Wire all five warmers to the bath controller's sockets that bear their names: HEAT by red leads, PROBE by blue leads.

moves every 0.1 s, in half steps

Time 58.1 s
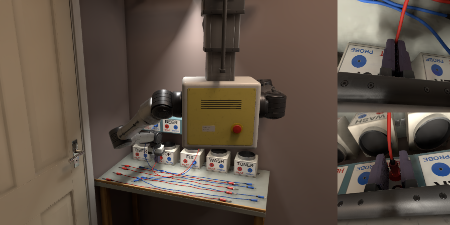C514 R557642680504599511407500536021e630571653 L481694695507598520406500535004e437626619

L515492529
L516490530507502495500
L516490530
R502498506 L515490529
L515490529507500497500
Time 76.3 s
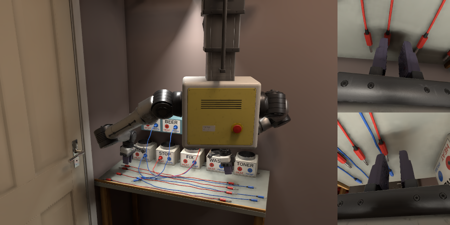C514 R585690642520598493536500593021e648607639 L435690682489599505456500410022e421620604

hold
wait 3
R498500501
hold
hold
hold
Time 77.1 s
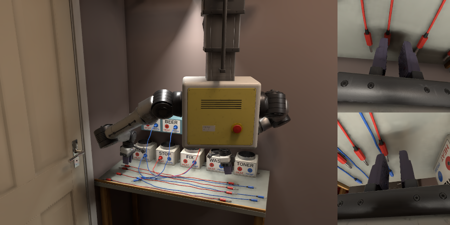C514 R585690642520598493536500593021e648607640 L435691682489599506456500410022e421620604

R502510493 L501508515500496500500
R501522487498502501500 L500520530500494500500
R504538477498504501500 L500534551500490500500
R504546475e494526489 L500542562500486500500
R503546480500502500500e493524492 L501544555500488500500
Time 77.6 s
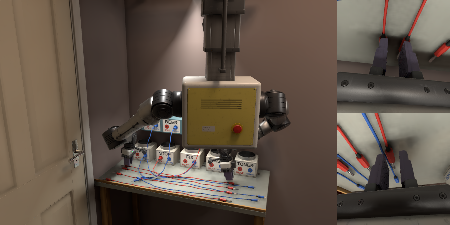C514 R585698637519598492537500593021e647611638 L435698693489599504464500407022e430624613

R502536489 L499540537500492500500
R500526494 L498530518
R499516498 L498520507
hold
L500504500
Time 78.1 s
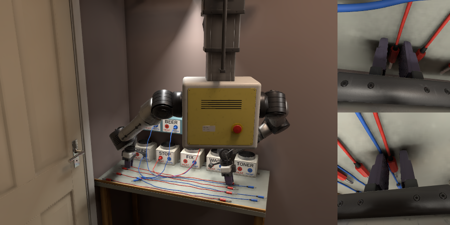C514 R586703636519598492538501593021e646614637 L435704697489599504466500406022e438628619

hold
R500504500500502500479 L499500498500500500479
hold
hold
hold
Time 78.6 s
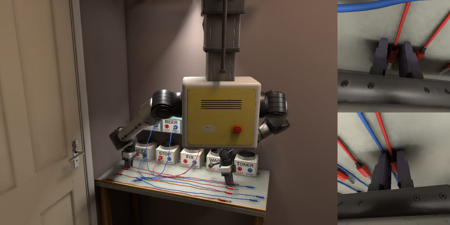C514 R585703636518598491538501592013e646614636 L434704696489599504466500406018e438628619

hold
hold
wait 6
L499498503
hold
hold
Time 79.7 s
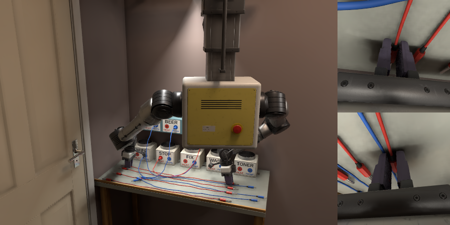C514 R585703636518598491538501592013e646614636 L434704697489599504466500406013e438628619

hold
R498496505 L499494503
R493488505 L497486503
R482476509 L491474503
R471466509 L482468498
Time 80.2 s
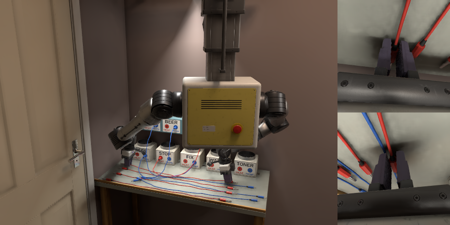C514 R584701637519598492538501592013e645614637 L434701697489599504466500406013e436627619

R464460507 L473462485
R462462501 L464460466
R463468492 L460460438
R468472484 L457458414e421456421
R475476479500498500500 L460456400e418440411
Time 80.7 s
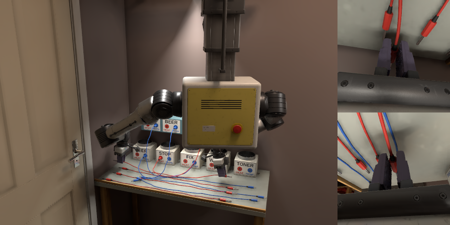C514 R575691636519598491539501592013e640611641 L425691685489599505466500406013e422620606

R481478477500494500500 L470452396500504500500
R491484482500486500500 L495446412497512499500
R501486485500478500500 L524440433497522499500
R514490491500468500500 L558432461499534498500
R524494495500458500500 L581426478500542500500
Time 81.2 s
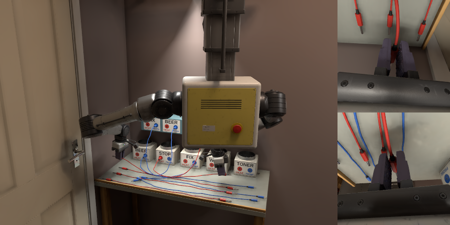C514 R574687632520598496520500598013e638609642 L428673665489599506449500414013e408602590

R529496498500452500500 L598422487500548500500
R529496498500452500500e510472509 L602420492499550498500
R528496496500452500500 L602418494499550498500
R527496498500450500500 L605420495500550500500
R530498500500450500500 L607426496500550500500
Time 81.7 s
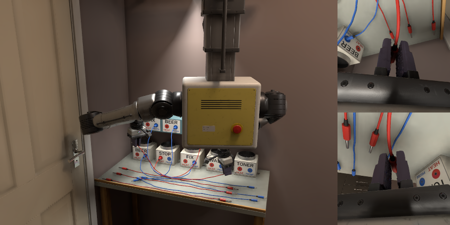C514 R581686631520598505475500597013e642602644 L455653662493599510417500445013e407599593

R529500502500450500500 L611434499499552498500
R528502507502448499500e525490493 L615444504497552499500
R529504510502446499500e532494488 L621452508500554500500
R532508512500446500500e542502480 L626462511500554500500
R531508514500446500500e540500481 L626466513500556500500e571534593
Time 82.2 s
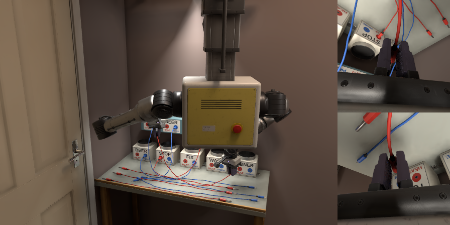C514 R589687633515598514433500574013e649599642 L486640664499599512401500490013e419610610

R528508513500446500500e543504478 L626466513500556500500e568502601
R527508515500446500500e545506472 L623468514500554500500e566476601
R526510518500452500500e545508471 L610478521499546498500e564468591
R525512523500460500500e539506473 L599490529499538498500e567480577
R522514530500472500500e530508476 L574508545500526500500
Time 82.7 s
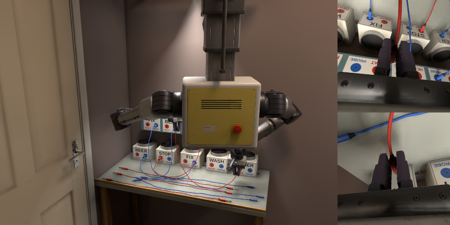C514 R595690637509598519409500542013e660600635 L512634668503599512404500529013e437607634

R520516537502484499500 L556522558500516500500
R517516539 L536532563
R514516537 L525534561
R510510528 L516526548
R506506517 L509518531
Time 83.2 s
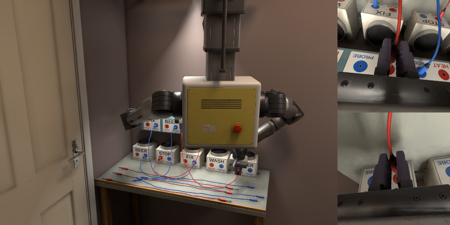C514 R600693647508598520407500536013e662600634 L523641683504599511407500536013e449609642

R503504507 L503510514
R501502502 L500504504
hold
hold
hold
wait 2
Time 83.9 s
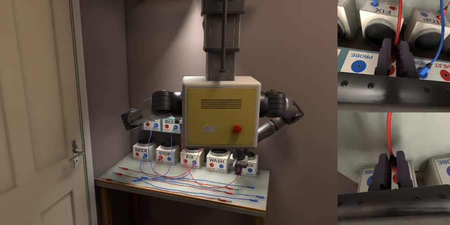C514 R600694648508598520407500536013e662600634 L523642685504599511407500536013e450610642

R501500502498500501500 L501500502
R502498506 L504500505
R503498509498500501500 L505500509
R504498511 L503500509
R502498512 L503500509
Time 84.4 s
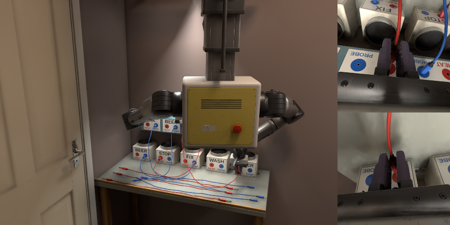C514 R601693649507598519407500536013e662599634 L524642686504599511407500536013e451610643

R502500512 L503500509
R504500511 L504500511
R504500511 L503500509
R504498511 L503500509
R504498511 L503500509
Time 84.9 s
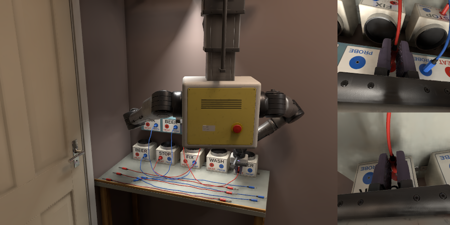C514 R601694652507598518407500536013e662598634 L525642689504599511407500536013e453609644

R505498513 L504498511
R506498517 L505498513
R506498517 L506498515
R506498517 L506498517
R507498519504500499500 L506498515
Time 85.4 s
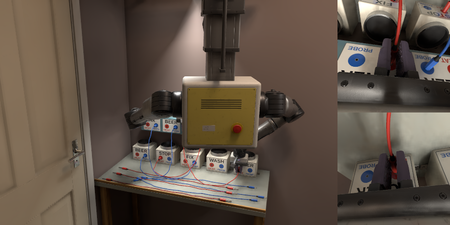C514 R602693653507598518407500536013e663598635 L525642690504599511407500536013e454609645

R508496521 L506498517504500499500
R509496524 L508496521
R510496528504500499500 L508496522
R511494530506500498500 L509494524503500497500
R511494530 L510494526
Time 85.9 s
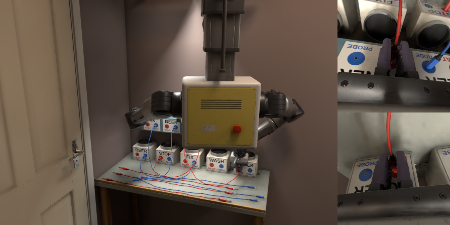C514 R603694655507598519407500536013e663597635 L526642692504599511407500536013e455609645

R511494530506500498500 L510494526506500498500
R512492532 L510492528
R512492532507500497500 L510492528506500498500
R513490536 L511490530507500497500
R515490539 L511490530
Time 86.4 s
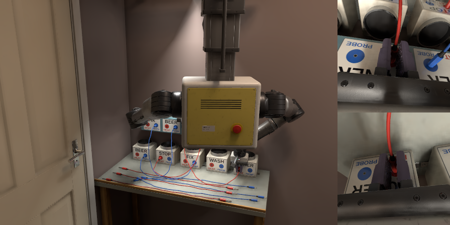C514 R603694656507598519406500535013e663596635 L526642693504599511407500536013e457608646

R516490543 L512490532
hold
R515490541509502497500
hold
hold
R508494521506500498500 L506494515504500499500
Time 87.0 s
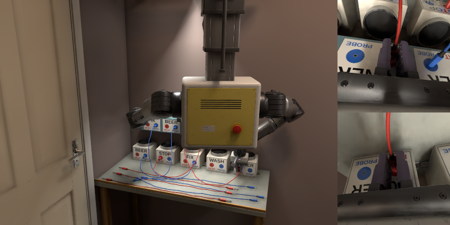C514 R603694656507598519407500536013e663596635 L526642693504599511407500536013e457608647

R501498504502500499510 L501498502502500499510
R500500500500500500508 L500500500500500500508
R500500500 L500500500
hold
hold
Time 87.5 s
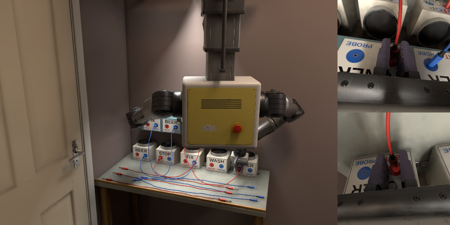C514 R603693657507598519407500536021e663597635 L527642693504599511407500536020e456609646

hold
L499498498
R499494496 L498492494
R497486491 L496482489
R492474479 L489466476500498500500
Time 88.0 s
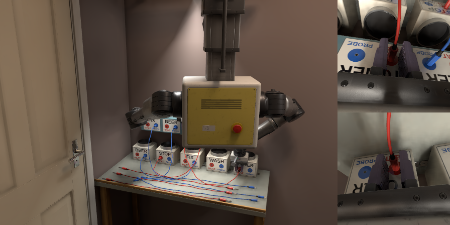C514 R603692656507598519407500536021e663597634 L526640692504599511407500536021e455609646

R488464468 L482454464500496500500
R485458461500502500500e507482502 L472456453500486500500
R486458458500508500500 L464472449501476502500e453478483
R492468462498516501500 L455496453501464502500e445474478
R500482470498524501500 L450514457501454502500e448488470
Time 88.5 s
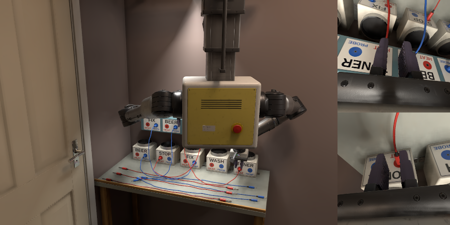C514 R600682646508598518409500541021e665593634 L518632681501599513402499520021e445604642

R507498478498534501500 L446528458503446501500
R513506484499540503500 L446532458503444501500
R515510490499542503500 L445534461501444502500
R516510492499542503500 L447532460501446502500
R515510490499542503500 L447532460503446501500
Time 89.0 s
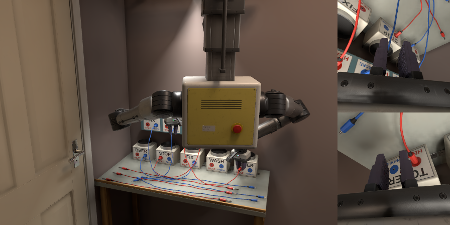C514 R603683642512598514428499569021e669598630 L504640670494599513404498471021e433607631

R515510490501542502500 L446534458503446501500
R514510491501542502500 L446540458501446502500
R514508491499542503500 L447546460501446502500
R515508490499542503500 L445556461503444503500
R515510490498540501500e508508488 L447566460503444503500
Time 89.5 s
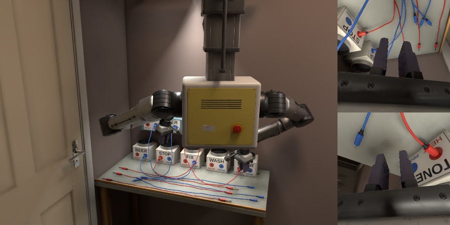C514 R607686640514599508460498591021e672602625 L490651660486599510430497429021e424610617

R515510490498540501500 L446572458501446502500
R514510491499542503500 L446574458501446502500e472502448
R515510488499542503500 L446576458503446501500
R513510489499542503500 L448576458503446501500
R515510490499542503500 L446576458503444501500
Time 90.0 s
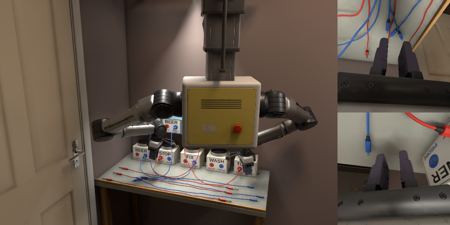C514 R610688637514599501497499600021e675605620 L476671648481598503473498404021e417612603

R514508493501540502500 L449576459503446501500
R514508491501538502500 L452572462501450504500
R510508492498534501500 L458562467501456502500
R509506495498526501500 L469544475503466501500
R504502499501516502500 L477528483503478501500
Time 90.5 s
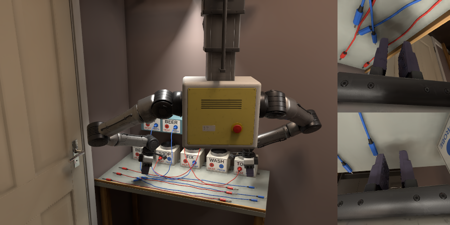C514 R614690635512599496528500596021e678607616 L464688639480598496515500401021e414613594

R504502499500508500500 L489514493500490500500
R502500499500502500500
R500500500 L501500502500500500500
L500500500
hold
hold
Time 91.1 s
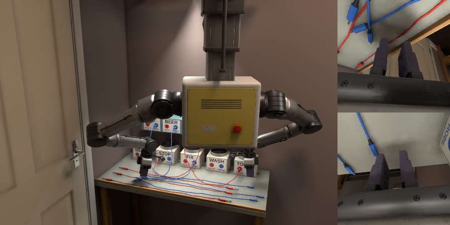C514 R614690634511599496532500595021e678607615 L462690638480598496520500402021e413613593

hold
L502500499
hold
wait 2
R497506493 L489506506501500497500
R496516482500502500500 L477514513500500496500
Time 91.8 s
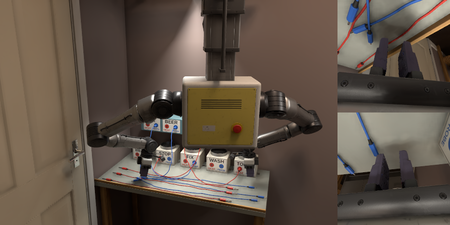C514 R614691634512599497532500595021e678608615 L462690639480598496519500402021e413613593

R491528469 L461524521502500493500
R488534462500502500500 L451532529503500490500
R488536462500502500500 L446536533503500490500
R490536467500502500500e489522498 L449534530503500490500
R495532481 L463532522502500493500
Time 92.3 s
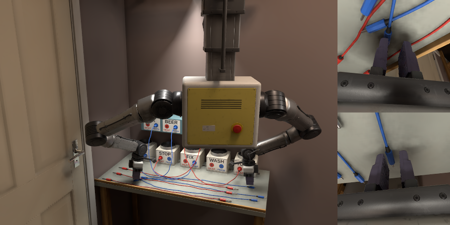C514 R611699625512599496534500594021e676614613 L450698646488599498519500402021e412611591

R499526492 L479530512500500496500
R501518497 L494524507
R500512500 L499518503
R498506501
hold
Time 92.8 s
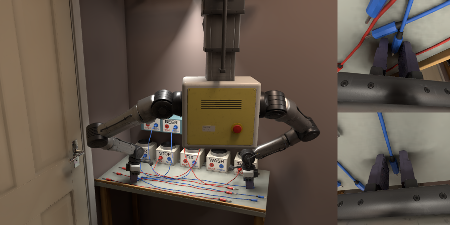C514 R611704624512599496534500594021e675616613 L447704647490599498519500402021e413614592

R500500500
R500500500500500500479 L500500500500500500479
hold
hold
hold
hold
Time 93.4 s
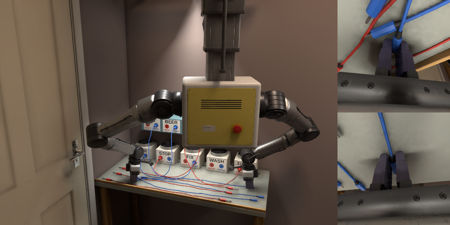C514 R611704624512599496534500594011e675616613 L447704647490599498519500402011e413614592

hold
hold
hold
L500500496500508500500
L499500492500518500500
L496500489500530500500
